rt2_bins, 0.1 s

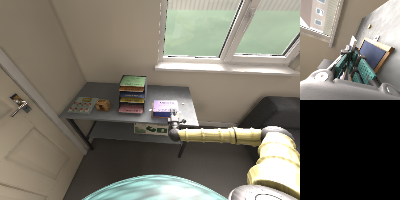R 722 -328 90, 96 -28 -8, -10 -5 -99, 6. Base. Head -11 43. Camera 132 -17 809, 72 -14 -68, -19 -98 0

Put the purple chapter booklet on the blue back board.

0 131 128 124 125 126 128 255 128 128 128 128 128
